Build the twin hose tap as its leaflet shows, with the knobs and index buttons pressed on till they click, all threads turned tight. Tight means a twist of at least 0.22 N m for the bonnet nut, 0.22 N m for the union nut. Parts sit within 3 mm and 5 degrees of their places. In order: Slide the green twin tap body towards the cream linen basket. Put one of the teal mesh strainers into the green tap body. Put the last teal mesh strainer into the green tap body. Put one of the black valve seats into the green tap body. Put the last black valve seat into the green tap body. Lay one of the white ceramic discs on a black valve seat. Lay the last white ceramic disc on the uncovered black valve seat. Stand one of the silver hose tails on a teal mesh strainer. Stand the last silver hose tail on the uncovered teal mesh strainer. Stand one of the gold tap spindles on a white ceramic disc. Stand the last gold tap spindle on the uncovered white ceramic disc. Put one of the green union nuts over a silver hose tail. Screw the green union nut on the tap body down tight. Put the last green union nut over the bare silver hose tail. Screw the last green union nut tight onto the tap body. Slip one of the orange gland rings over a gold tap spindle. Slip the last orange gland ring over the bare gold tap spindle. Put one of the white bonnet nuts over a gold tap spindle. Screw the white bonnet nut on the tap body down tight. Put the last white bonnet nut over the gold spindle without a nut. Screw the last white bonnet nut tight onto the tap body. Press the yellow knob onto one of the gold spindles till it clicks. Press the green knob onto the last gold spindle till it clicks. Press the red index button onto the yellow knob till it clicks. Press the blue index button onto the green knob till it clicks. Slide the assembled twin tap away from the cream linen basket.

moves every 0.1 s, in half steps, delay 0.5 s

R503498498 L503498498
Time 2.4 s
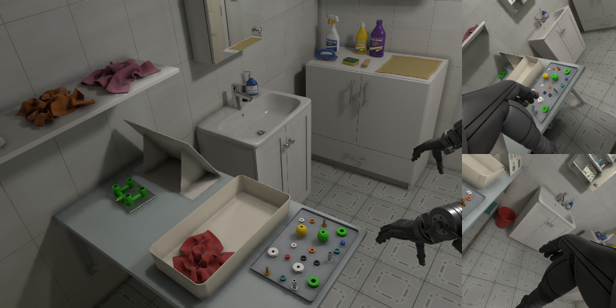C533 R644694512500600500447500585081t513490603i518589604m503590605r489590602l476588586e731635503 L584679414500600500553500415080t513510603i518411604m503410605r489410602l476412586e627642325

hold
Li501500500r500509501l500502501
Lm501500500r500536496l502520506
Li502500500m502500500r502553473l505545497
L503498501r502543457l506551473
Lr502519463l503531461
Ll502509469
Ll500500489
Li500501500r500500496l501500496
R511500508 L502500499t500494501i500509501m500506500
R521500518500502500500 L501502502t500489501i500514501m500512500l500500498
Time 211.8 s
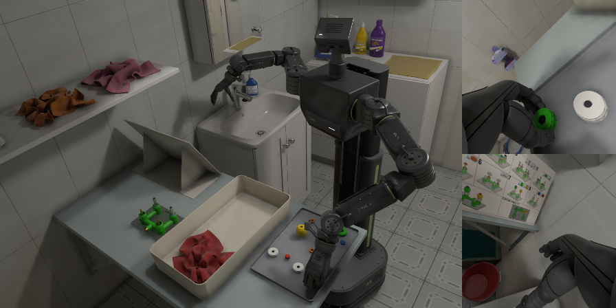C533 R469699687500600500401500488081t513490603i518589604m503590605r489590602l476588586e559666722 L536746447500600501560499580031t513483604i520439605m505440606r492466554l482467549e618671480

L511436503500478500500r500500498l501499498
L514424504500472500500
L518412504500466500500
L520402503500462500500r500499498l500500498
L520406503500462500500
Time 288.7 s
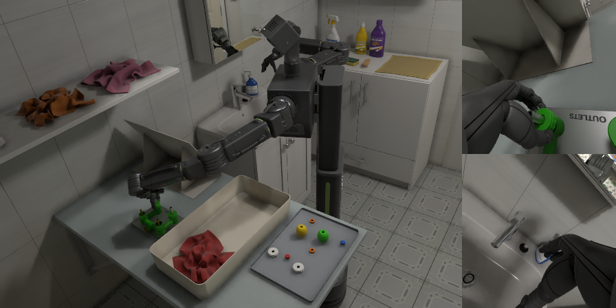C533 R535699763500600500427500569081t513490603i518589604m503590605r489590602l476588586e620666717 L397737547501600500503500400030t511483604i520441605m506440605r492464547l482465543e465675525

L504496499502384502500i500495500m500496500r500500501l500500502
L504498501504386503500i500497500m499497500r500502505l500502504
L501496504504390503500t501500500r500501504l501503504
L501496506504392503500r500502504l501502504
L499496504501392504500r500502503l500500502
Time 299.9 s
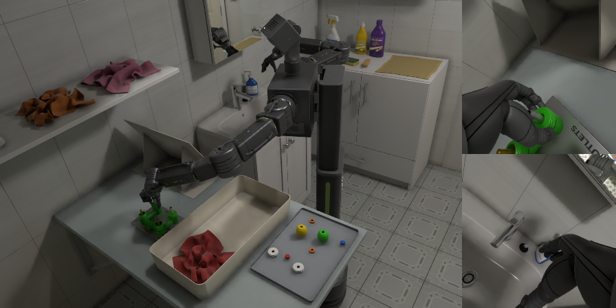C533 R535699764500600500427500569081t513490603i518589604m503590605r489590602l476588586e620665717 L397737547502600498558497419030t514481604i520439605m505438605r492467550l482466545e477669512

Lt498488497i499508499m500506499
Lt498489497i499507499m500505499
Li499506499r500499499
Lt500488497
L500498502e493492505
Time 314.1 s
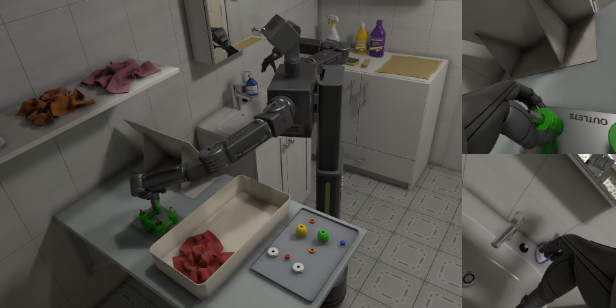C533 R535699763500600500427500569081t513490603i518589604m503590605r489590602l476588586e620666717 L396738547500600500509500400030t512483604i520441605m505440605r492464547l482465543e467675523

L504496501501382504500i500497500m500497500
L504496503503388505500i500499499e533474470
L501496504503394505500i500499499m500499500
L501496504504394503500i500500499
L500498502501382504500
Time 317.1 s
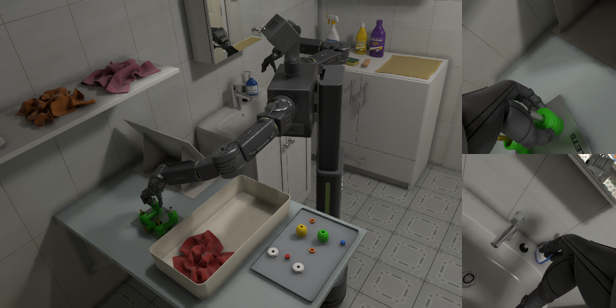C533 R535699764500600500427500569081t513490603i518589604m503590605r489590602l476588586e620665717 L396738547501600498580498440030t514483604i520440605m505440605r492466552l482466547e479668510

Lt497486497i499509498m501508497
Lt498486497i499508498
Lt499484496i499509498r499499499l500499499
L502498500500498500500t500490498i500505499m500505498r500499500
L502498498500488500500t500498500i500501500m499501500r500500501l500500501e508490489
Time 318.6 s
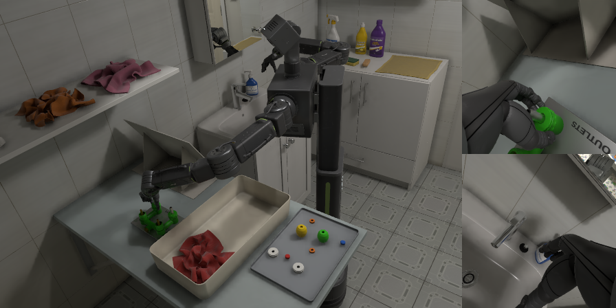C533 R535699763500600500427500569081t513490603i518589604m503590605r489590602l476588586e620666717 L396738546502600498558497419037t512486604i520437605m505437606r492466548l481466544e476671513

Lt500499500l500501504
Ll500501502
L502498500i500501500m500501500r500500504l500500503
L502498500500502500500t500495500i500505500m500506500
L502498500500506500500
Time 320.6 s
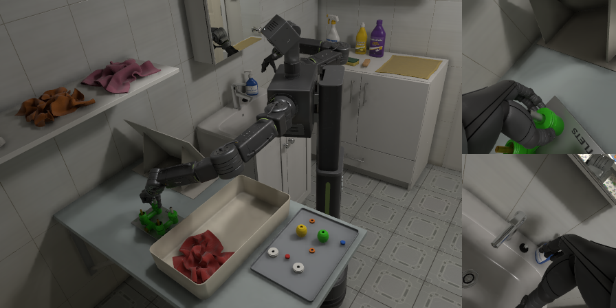C533 R535699763500600500427500569081t513490603i518589604m503590605r489590602l476588586e620666717 L396738547501600500566499425030t515483604i520440605m505441605r492466552l483467547e477670511

L502498500500542500500
L504498501500530500500t494478493l500499499
L504498501498524500500
L504498499500494500500t493477493m501510497r500499499l500499499
hold
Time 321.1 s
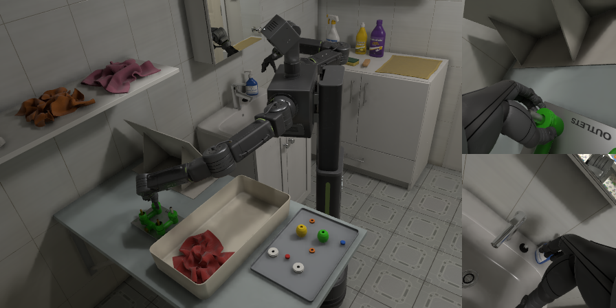C533 R535699763500600500427500569081t513490603i518589604m503590605r489590602l476588586e620666717 L396738547500600500526500404029t517483604i520441605m504441605r492466549l482467544e470672519

Lt492477493r500499500
hold
L502498500
Lt496486497i499507499m500507498
L502496500t500498500i500501500m500501500
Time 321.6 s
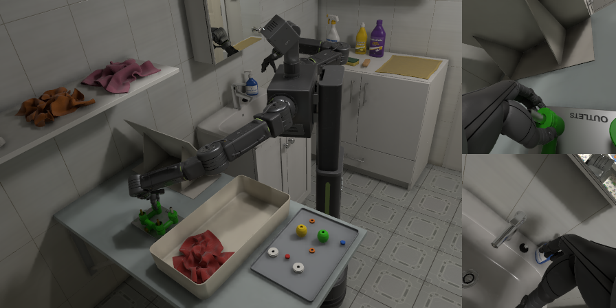C533 R535699763500600500427500569081t513490603i518589604m503590605r489590602l476588586e620666717 L396738547500600501506501400029t517483604i520441605m504442605r491465547l482465543e465674525

Lt500501500i500499500m500499500
L502494500t500501500i500499500m500498500
Lt499501500i500498500m500498500
L502494498t500502500i500497500m500498500
Lt499504500i500495500m500495500r500500501l500501502
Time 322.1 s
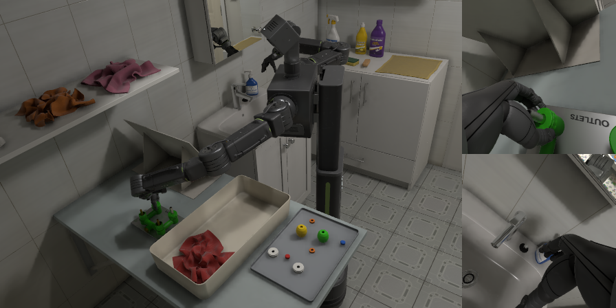C533 R535699763500600500427500569081t513490603i518589604m503590605r489590602l476588586e620666717 L396738547500600501512501401030t514483604i520440605m504441605r491465547l482465543e467674523

Lt499503500m501496500l500501503
L502498500t498501500r500501505l500502505
Li499499500r500501503l500501503
Ll500500502
L502494500r500501503l501500501
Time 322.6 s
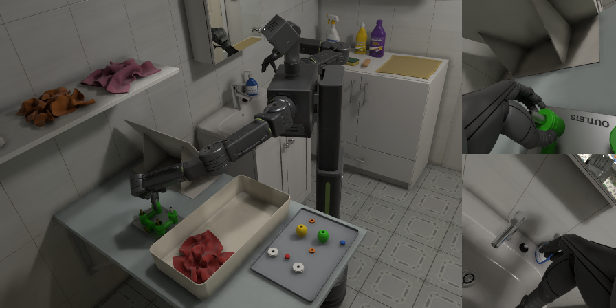C533 R535699763500600500427500569081t513490603i518589604m503590605r489590602l476588586e620666717 L396737547500600501511501401036t515486605i521437606m504438606r491465547l482465543e467674523

L502486498l501500501
L502476498l501500501
L502468498r500500502l500500501
L502474500l500500501
L502484500
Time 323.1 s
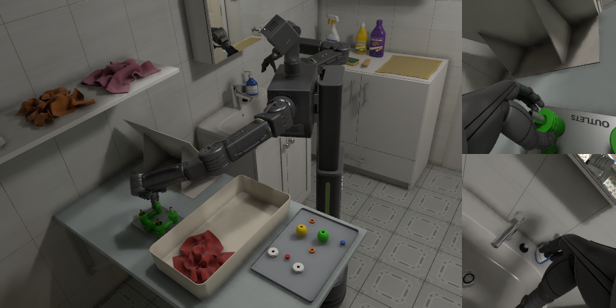C533 R535699763500600500427500569081t513490603i518589604m503590605r489590602l476588586e620666717 L396737547500600501511501401041t513488605i520434606m505434606r492466551l481467547e467674523

Ll500500501
hold
hold
hold
hold
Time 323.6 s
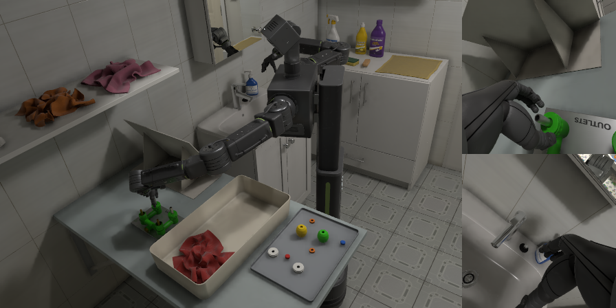C533 R535699763500600500427500569081t513490603i518589604m503590605r489590602l476588586e620666717 L396732547500600501511501401041t513488605i520434606m505434606r492467555l482467549e468672521

L502498498
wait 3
Lt500504501i499495501m500507497
Lt500511501i497486501m499519486
Lt500518499i495481499m499526470
Lt500518498i495484497m500521466
Lm500510475
Li498496499m501503489
Lm501501495
Lm501500496
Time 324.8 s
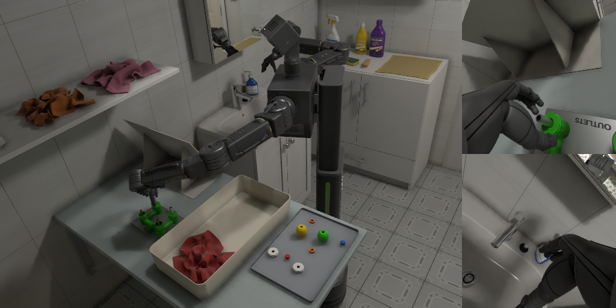C533 R535699763500600500427500569081t513490603i518589604m503590605r489590602l476588586e620666717 L396732547500600501511501401044t513493606i518427607m505443601r492466555l482467550e468672521

hold
hold
hold
hold
L504486501t500494501i500506501
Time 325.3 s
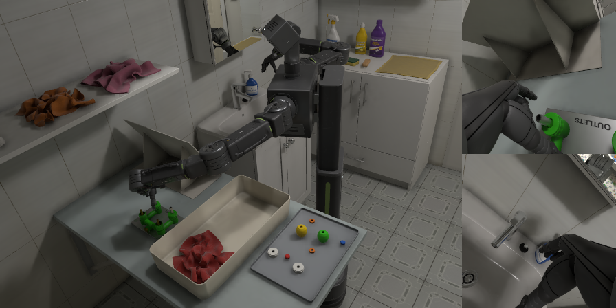C533 R535699763500600500427500569081t513490603i518589604m503590605r489590602l476588586e620666717 L396732547500600501511501401060t513510603i513411604m505464566r492466555l482467550e468672521

L507474506t500491499i499511497
L511458515500498500500t500488495i500515490
L518452524t500487488i500513487
L524452533500498500500t500489488i501510490
L525460538500498500500t501489492i501510496e519476477
L519474528t501489496i501509499
Li500505500
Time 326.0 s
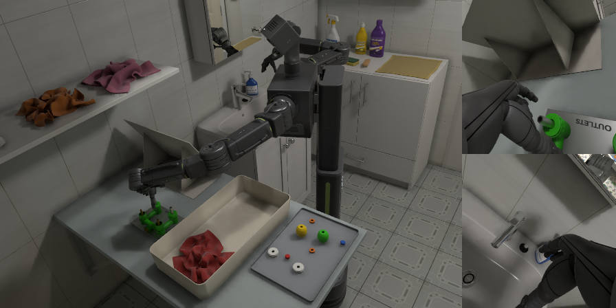C533 R535699763500600500427500569081t513490603i518589604m503590605r489590602l476588586e620666717 L397730547500600501511501401051t513505604i513418604m506464563r492466555l482467550e468671521

Lt500497499i500503500
hold
hold
Lt500498500
Li501504499m500500499 B498499503
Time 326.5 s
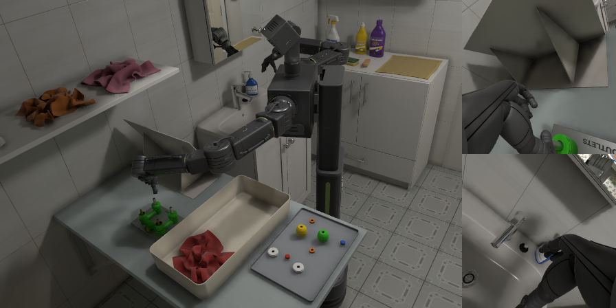C533 R535699763500600500427500569081t513490603i518589604m503590605r489590602l476588586e620666717 L400722553500600500513500401023t514486591i514438591m506464562r492466555l482467550e472667516

Lt500499500i500501500m499500500 B494496510
Li500499500 B488492522
B481488533
B474484544
Lt500499500m501500500 B469480554
L506496502 B465477562
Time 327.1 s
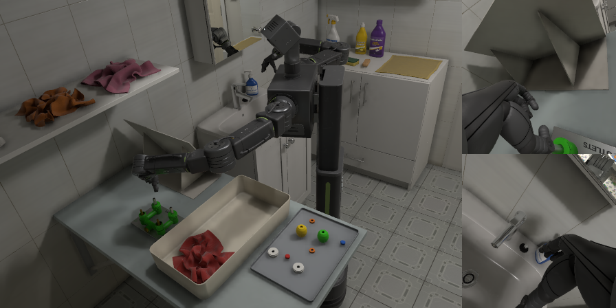C533 R535699763500600500427500568081t513490603i518589604m503590605r489590602l476588586e620666717 L401721553500600501513500401016t514481590i514442591m506464562r492466555l482467550e473666516

B461474569
B458472574
B457471578
B456470579
B455470579
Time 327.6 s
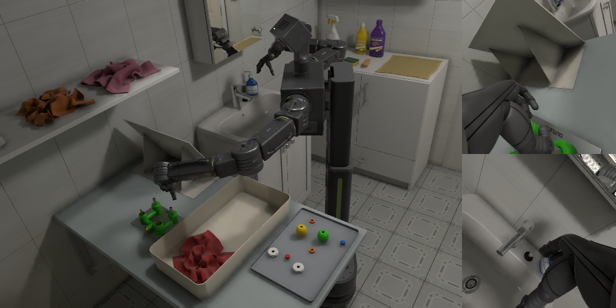C533 R528699762500600500419500558081t513490603i518589604m503590605r489590602l476588586e619666728 L423721536500600501527501404016t514481590i514441591m505464562r492466555l482467550e500666508

B456470577
B459472574
B462474568
B466477561
B470481553
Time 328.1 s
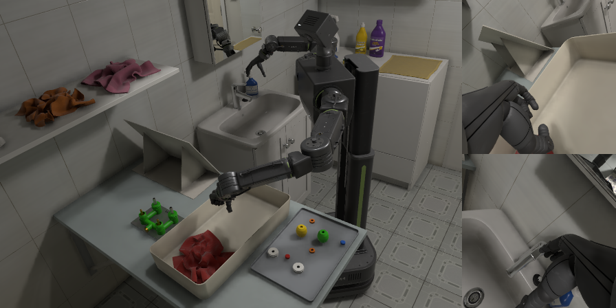C533 R514699757500600500406500533081t513490603i518589604m503590605r489590602l476588586e610666749 L475721511500600501552501415015t514480590i514441591m506464562r492466555l482467550e556666506

B476485543
B482488532
B488492520
B494497509
hold
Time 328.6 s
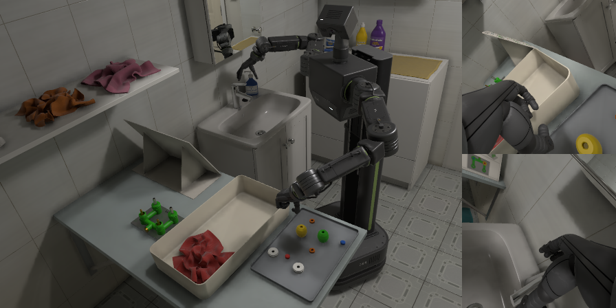C533 R502699750500600500400500508081t513490603i518589604m503590605r489590602l476588586e597666767 L530721502500600501572501431015t514480590i514441591m506464562r492466555l482467550e609666518

hold
hold
hold
hold
hold
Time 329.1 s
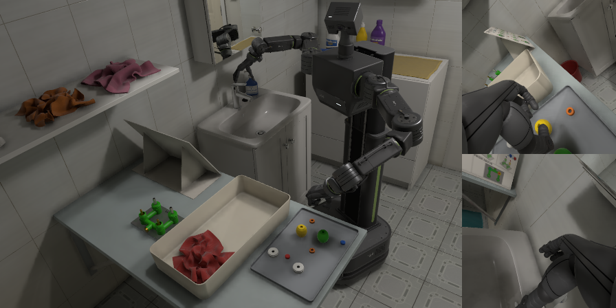C533 R498699746500600499400500497081t513490603i518589604m503590605r489590602l476588586e591666773 L552721503499600500579501439015t514480590i514441591m506464562r492466555l482467550e629666526

hold
hold
L498514508
L498530518
L494550530500498500500
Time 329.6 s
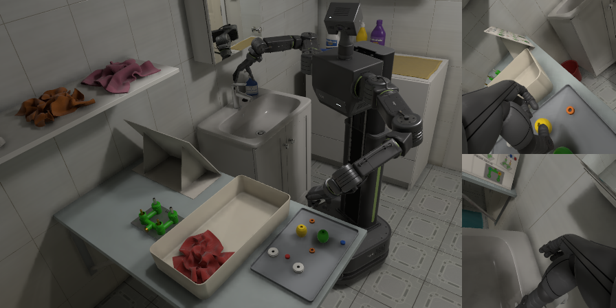C533 R498699745500600500400500497081t513490603i518589604m503590605r489590602l476588586e591666773 L551721502500600501579501439015t514480590i514441591m506464562r492466555l482467550e629666526

L491566537
L488572539500496500500
L489572538
L492566534
L493558529498498501500
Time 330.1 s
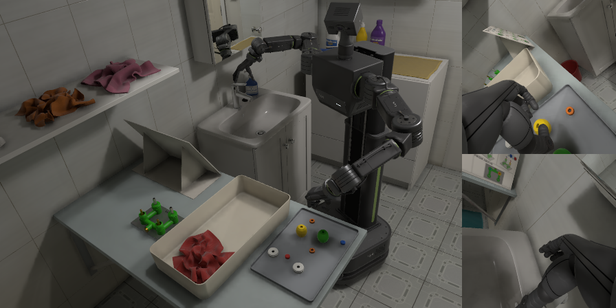C533 R498699745500600500400500497081t513490603i518589604m503590605r489590602l476588586e591666773 L551723503500600500579501439015t514480590i514441591m506464562r492466555l482467550e629667526

L496546522
L497536514
L498522508
hold
hold
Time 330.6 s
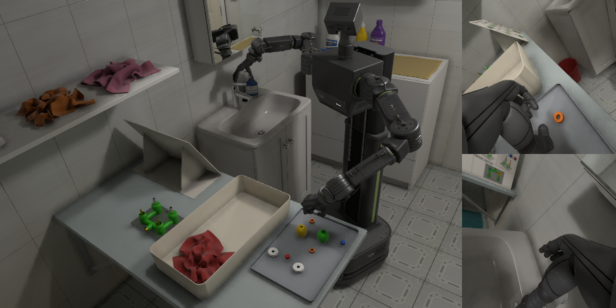C533 R498699745500600500400500497081t513490603i518589604m503590605r489590602l476588586e591666773 L548738511500600501580500441015t514480590i514441591m506464562r492466555l482467550e628672526

hold
L503508501e496494501
L503516501e493500500
L503522501
L503522501
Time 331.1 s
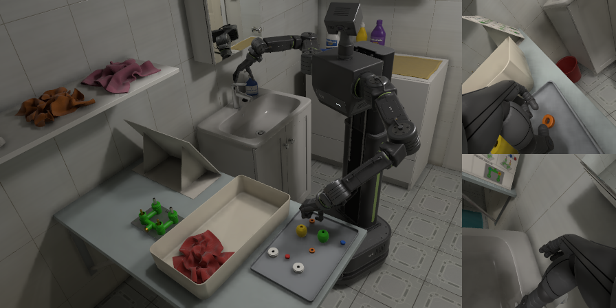C533 R498699745500600500400500497081t513490603i518589604m503590605r489590602l476588586e591666773 L547745514500600500581500441015t514480590i514441591m506464562r492466555l482467550e627674526

L503516501
L501510502
L501506502
hold
hold
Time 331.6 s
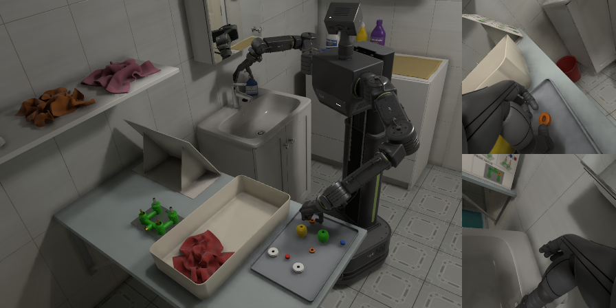C533 R498699745500600500400500497081t513490603i518589604m503590605r489590602l476588586e591666773 L548748514500600500581500441015t514480590i514441591m506464562r492466555l482467550e626674527

hold
Lt500498500i500502500
Lt501496500i501505500
hold
Lt500497500i500505500
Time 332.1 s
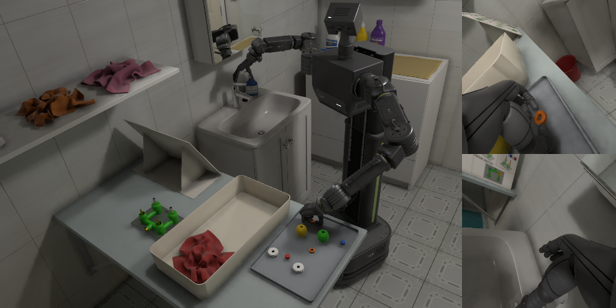C533 R498699745500600500400500497081t513490603i518589604m503590605r489590602l476588586e591666773 L548750514500600500581500441015t514480590i514441591m506464562r492466555l482467550e625676527

Lt500498500i500505500
Lt500501500i500503500
Lt500500499i500501499m500500499
Lt500498499i500502498m500500497r500500498l501500498
L503496501t500496499i500503499
L503488501m500500497r500500497
L501478502m500500497l500500498
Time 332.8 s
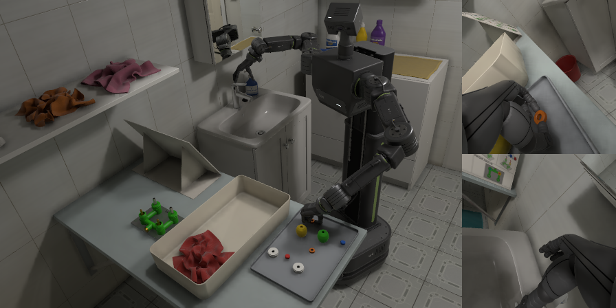C533 R498699745500600500400500497081t513490603i518589604m503590605r489590602l476588586e591666773 L548750514500600500581500441008t514476590i515447592m506464562r492466555l482467550e625676527

L500464500500498500500i501504499r500500498
L497454499t501497499m500500498r500500498l500500498
L496448498500490500500r500499498
L493444500502480499500
L487440499501468497500
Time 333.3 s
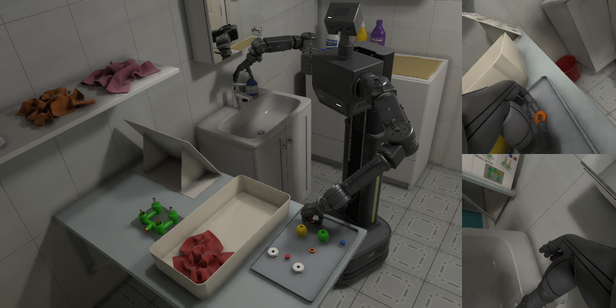C533 R498699745500600500400500497081t513490603i518589604m503590605r489590602l476588586e591666773 L548750514500600500581500441007t514476590i515448591m506464559r492467553l482467548e626675527

L479436497499460498500
L468436492499456498500e506466498
L458438492500454500500
L447448489500454500500
L440456489499454498500
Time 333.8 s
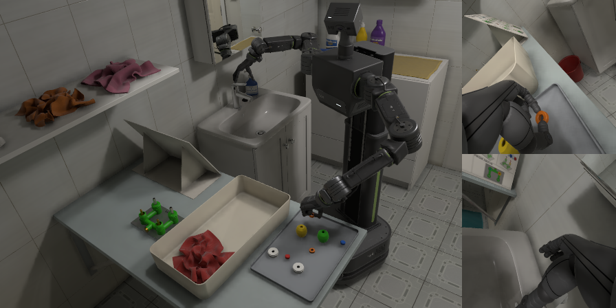C533 R498699745500600500400500497081t513490603i518589604m503590605r489590602l476588586e591666773 L547741514500600500584500445007t515476590i515448592m506463556r492466550l482467546e629672526

L435464488499454498500
L432468488499454498500
L432470488499452498500
L431470486499452498500e433470511
L431472486499452498500e429466516
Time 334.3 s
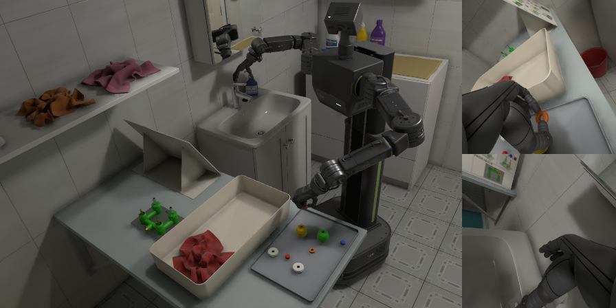C533 R498699745500600500400500497081t513490603i518589604m503590605r489590602l476588586e591666773 L540728512502600500597498474007t515476590i515448592m506464556r492466550l482467546e629666526

L431474486499454498500
L430478484499454498500
L431486486499454498500
L445506489500460500500
L460520493498466501500
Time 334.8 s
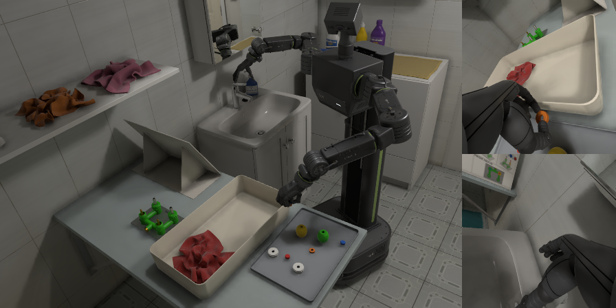C533 R498699745500600500400500497081t513490603i518589604m503590605r489590602l476588586e591666773 L525721509504600501600496508007t515476590i515448592m506464556r492466550l482467546e617661527

L478522496
hold
L500504500500496500500
hold
hold
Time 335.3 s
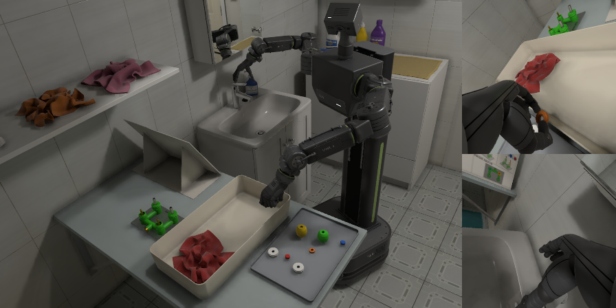C533 R498699745500600500400500497081t513490603i518589604m503590605r489590602l476588586e591666773 L511718506505600503592494540007t515476590i515448592m506464556r492466550l482467546e601657532

hold
B503501497
B510506490
B521512479
B533517468
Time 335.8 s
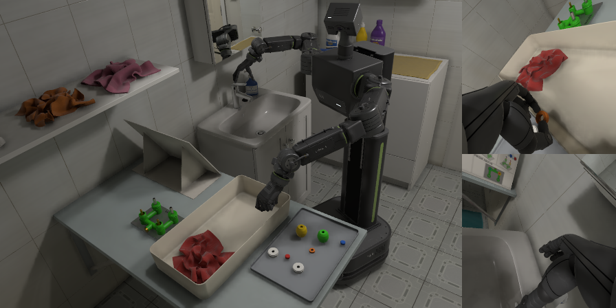C533 R498699746500600500400500497081t513490603i518589604m503590605r489590602l476588586e591666773 L508721506504600503587495548007t515476590i515448592m506464556r492466550l482467546e597658533

L496508491 B543521458
B550525451
B555527446
B558528444
B557528445
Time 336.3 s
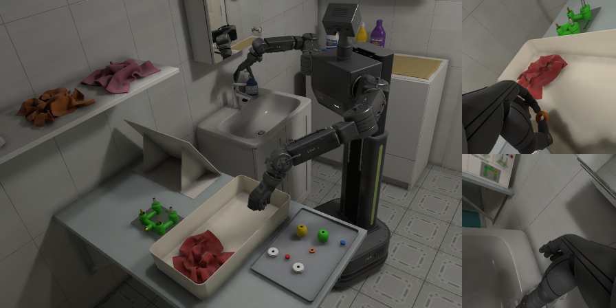C533 R499699746500600499400500501081t513490603i518589604m503590605r489590602l476588586e592666769 L498720506504600502589495544007t515476590i515448592m506464556r492466550l482467546e590658530

B554526448
B549523452
B541520460
B530516470
L508494503499500502500 B519510481
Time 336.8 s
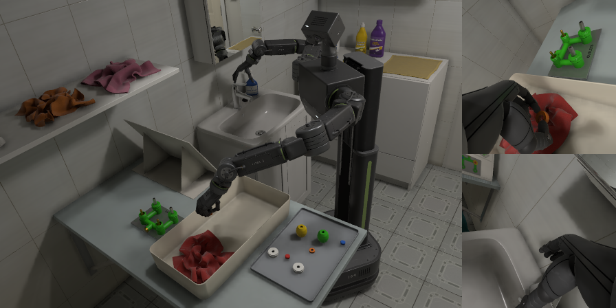C533 R497699742500600500402500520081t513490603i518589604m503590605r489590602l476588586e594666750 L450721507505600502596495527007t515476590i515448592m506464556r492466550l482467546e549658515

B508504491
hold
hold
hold
hold
